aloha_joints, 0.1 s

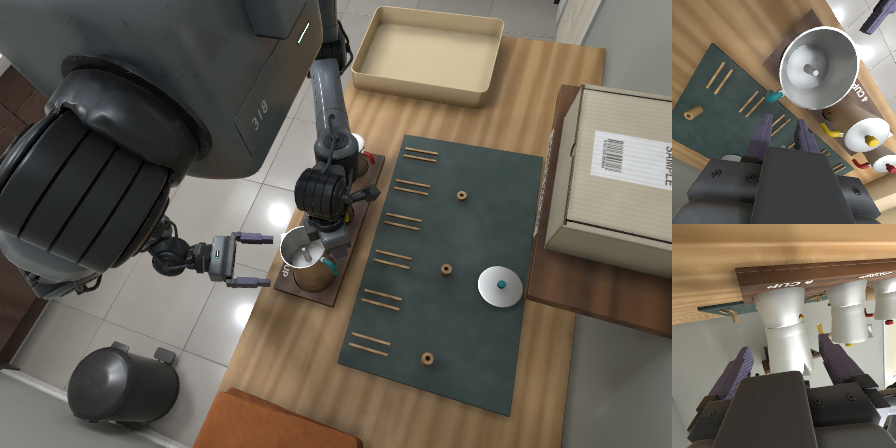R joints -47 10 -57 52 69 54 -145, -51 -94 109, 90 33 -27, -35 94 0, 94. L joints -11 12 -63 116 -26 -101 -55, 115 -42 200, 0 0 -100, -59 81 0, 34. Torso joints 716. Base. Camera 321 -326 970, -26 38 -89, 93 33 -13
[-0.198, 0.206, -1.104, 2.017, -0.450, -1.768, -0.961, 0.36, -0.814, 0.166, -0.991, 0.916, 1.207, 0.945, -2.524, 1.00, 0.716, 0.000, 0.000, 0.000]

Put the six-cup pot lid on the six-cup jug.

[-0.159, 0.229, -1.115, 2.005, -0.302, -1.741, -0.647, 0.36, -0.814, 0.166, -0.991, 0.916, 1.206, 0.945, -2.524, 1.00, 0.716, 0.000, 0.000, 0.000]
